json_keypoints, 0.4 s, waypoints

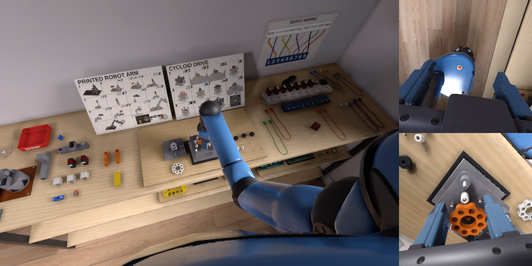R 538 -173 973, 0 0 -100, -77 64 0, 54. L 102 547 1013, 0 1 -100, 100 -8 0, 94. Base. Head -15 57. Camera 98 -18 1758, 53 -14 -84, -26 -97 0
{"right": {"points": [537.6, -173.3, 1093.4, 566.1, -196.6, 973.4, 509.5, -149.2, 973.5]}, "left": {"points": [102.1, 546.3, 1132.6, 159.0, 542.9, 1012.6, 45.4, 551.4, 1012.6]}, "base": [0.0, 0.0, 0.000], "head": [-0.259, 0.993]}

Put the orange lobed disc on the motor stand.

{"right": {"points": [538.2, -171.4, 1088.5, 564.9, -194.4, 968.6, 511.2, -149.5, 968.4]}, "left": {"points": [102.4, 546.8, 1132.3, 159.2, 543.4, 1012.2, 45.6, 551.9, 1012.3]}, "base": [0.0, 0.1, 0.000]}
